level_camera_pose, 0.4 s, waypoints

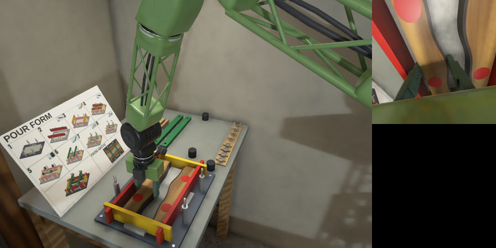R -130 632 616, 0 100 0, 92 0 -40, 56. Base. Camera 663, 0 51 86, 100 0 0
R467658404500600500592500460056 B500500500

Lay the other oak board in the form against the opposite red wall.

R467658404500600500592500460071
